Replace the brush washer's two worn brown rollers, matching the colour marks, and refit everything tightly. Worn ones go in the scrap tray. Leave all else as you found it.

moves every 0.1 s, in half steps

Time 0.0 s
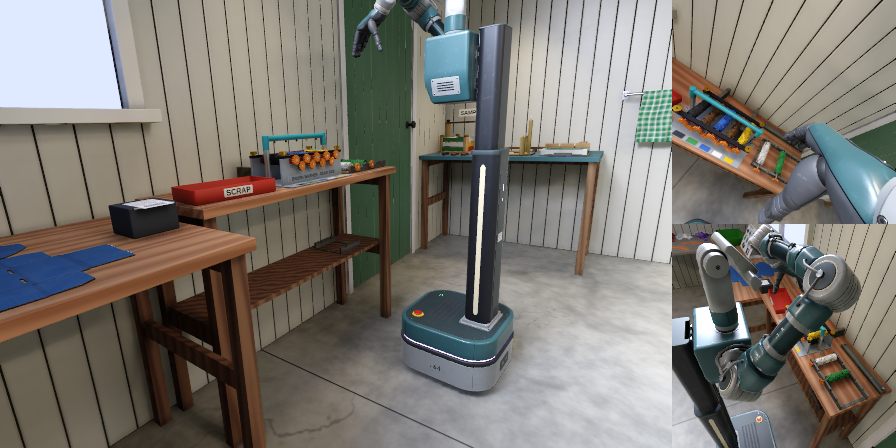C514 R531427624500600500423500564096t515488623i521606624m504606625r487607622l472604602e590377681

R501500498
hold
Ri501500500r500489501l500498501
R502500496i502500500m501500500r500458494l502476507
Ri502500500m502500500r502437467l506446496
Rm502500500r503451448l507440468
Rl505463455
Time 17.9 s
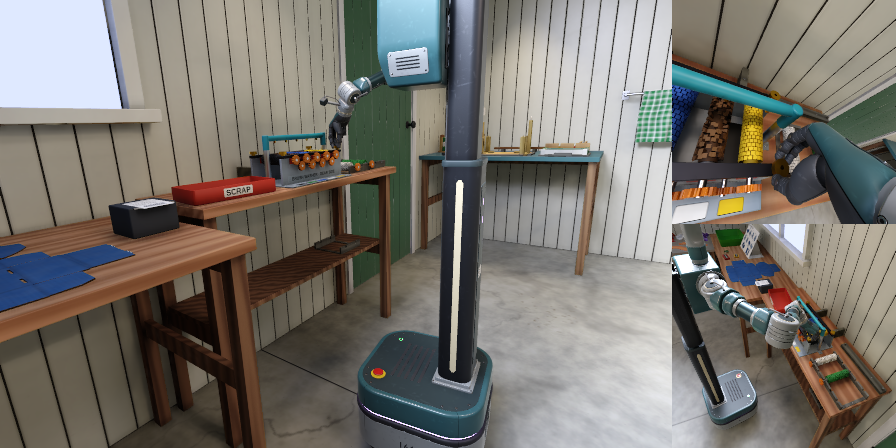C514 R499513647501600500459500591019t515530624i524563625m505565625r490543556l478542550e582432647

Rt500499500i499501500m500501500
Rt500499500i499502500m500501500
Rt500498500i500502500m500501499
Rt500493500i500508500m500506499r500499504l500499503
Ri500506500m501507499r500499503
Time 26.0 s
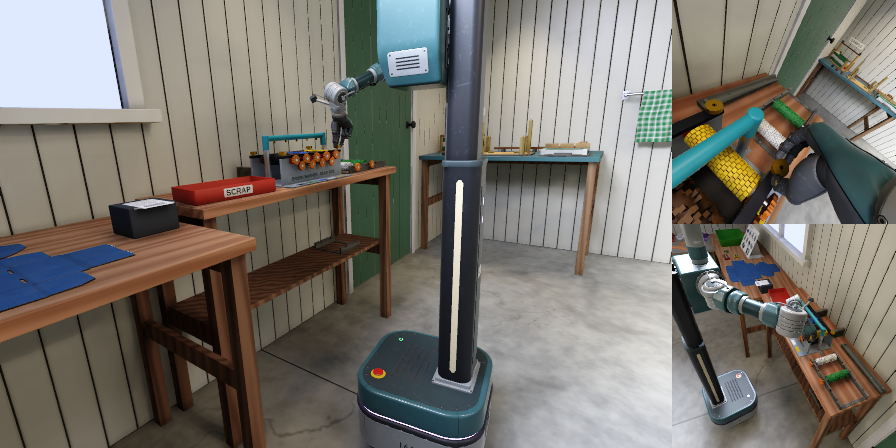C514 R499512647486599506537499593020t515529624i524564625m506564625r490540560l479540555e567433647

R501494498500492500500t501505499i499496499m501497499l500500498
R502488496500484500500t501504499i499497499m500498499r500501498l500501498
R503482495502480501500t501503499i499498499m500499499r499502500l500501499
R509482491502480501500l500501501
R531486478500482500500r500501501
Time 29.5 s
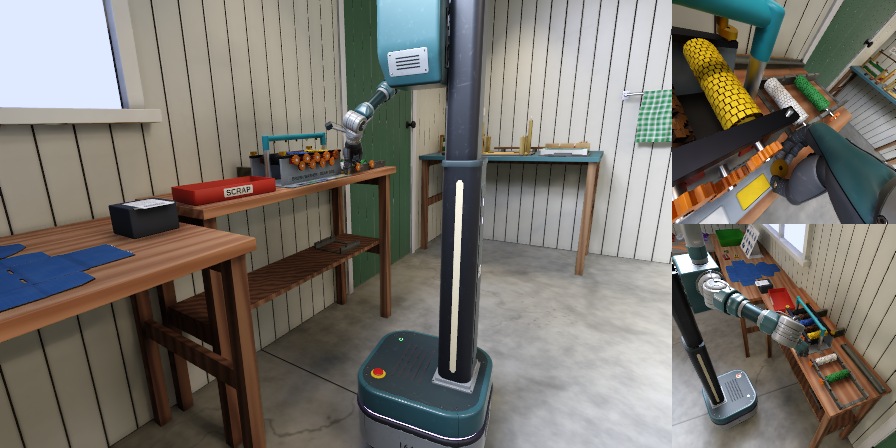C514 R508539642484599501512501599022t516527624i524564625m507565625r490541560l479540554e571443647

Rt500501500i500499500m500499500
Rt500499500i500501500m500501500l500501499
Rt500498500
Rt500498500i500502500m500502500
Rt500498500i500503500m500503500
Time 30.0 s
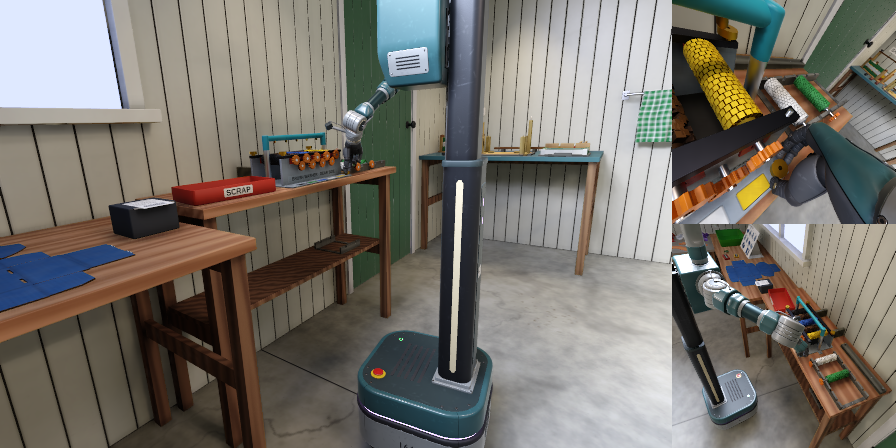C514 R508539642484599501512501599026t516525624i524566625m507566625r490541560l478541553e571443647

Rt500495500i500506500m500507500r500500501l500500501
R501500498i500506500r500499503
Rm500504500r500498503l500500502
Rm500502500r500499503l501498503
R500496496r500500502l501498503
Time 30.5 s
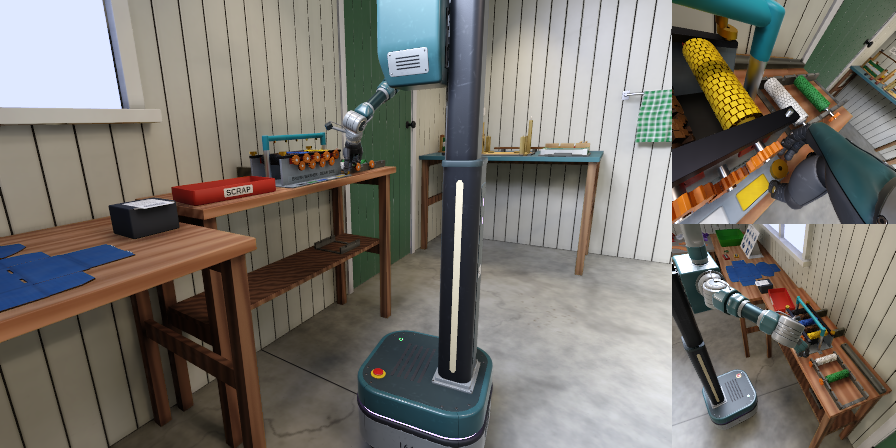C514 R508539642484599501512501599037t515521624i524573625m507573625r490540563l479540556e571443647

R503480495i499501500r500500502l501499503
R504460496r500500502l500500502
R508440493l500500502
R509424491
R509406491
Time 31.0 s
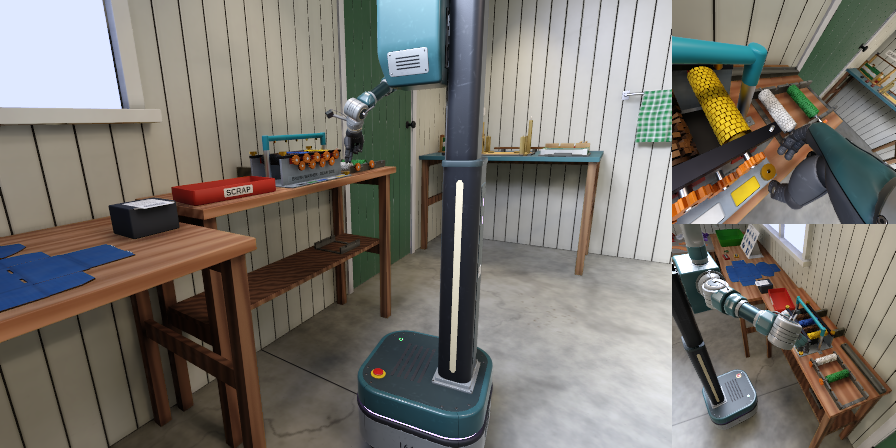C514 R510525641484599501512501599038t515521624i523574625m507573625r490540566l479539559e577439647

R504394493
R490394484501504498500
R474406471499510497500t500501500i500498500m500498500
R449438450498518495500t500506499e411470504
R429470433499526493500t500501500e359474500
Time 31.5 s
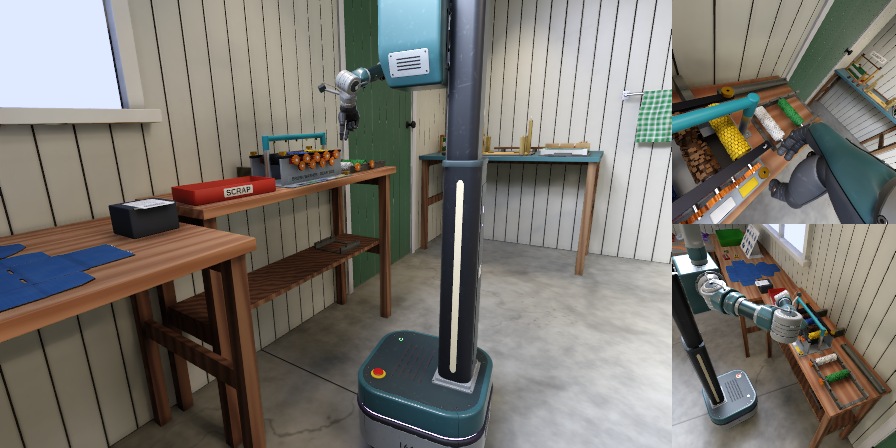C514 R504504633486599501521501598033t516524624i523572625m507572625r490540566l479539559e576432647

R418490423499530493500e340486489
R418496418499532493500e344494472
R423498418499532493500e350480456
R422494420498530495500e361466443
R422492420496530494500e374462434
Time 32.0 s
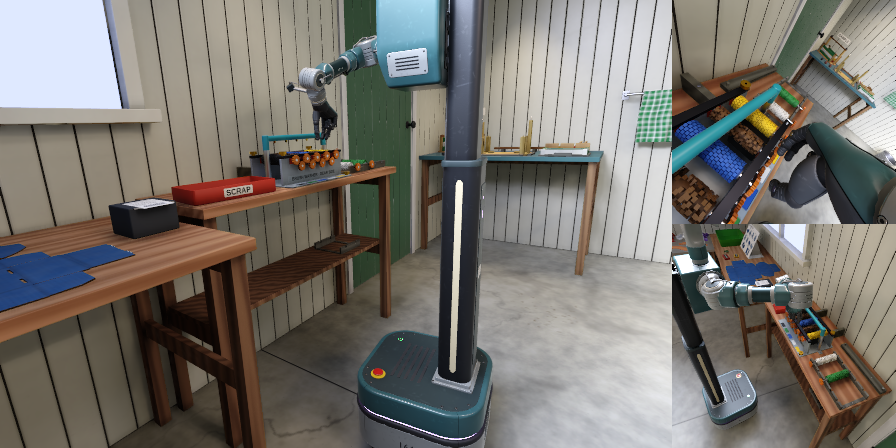C514 R482502613493600504547500588035t515522624i523572625m507572625r490540566l479539559e535426639

R422496420496530494500e383474425
R422498420496532494500e395482420
R421496422496532496500e406490416
R421494422496530496500e416508417
R423496423496530496500e425522417
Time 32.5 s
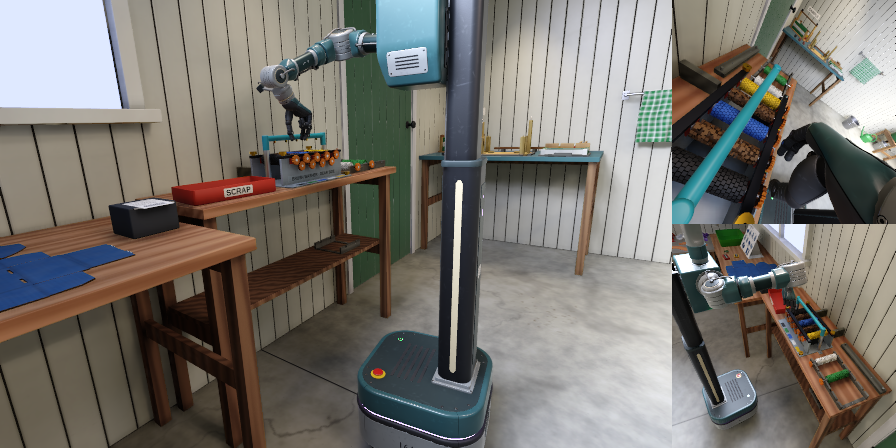C514 R462501593499600502570500572035t515522624i523572625m507572625r490540566l479539559e508422618

R427504427496530496500e435536420
R435512438497530496500e443542422
R462524460498526499500
R486530484500520500500
R501520498
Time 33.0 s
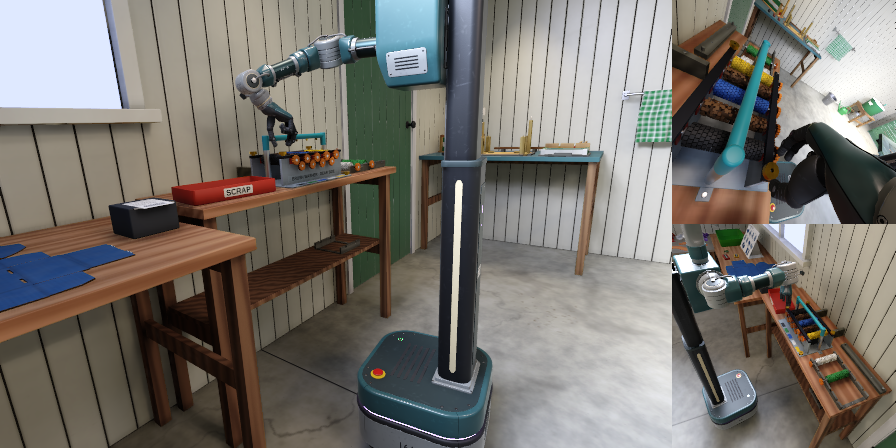C514 R451506582502600500584499554035t515522624i523572625m507572625r490540566l479539559e497431602

R502508501499504502500
hold
hold
R499508497502508501500
R498520499502514501500
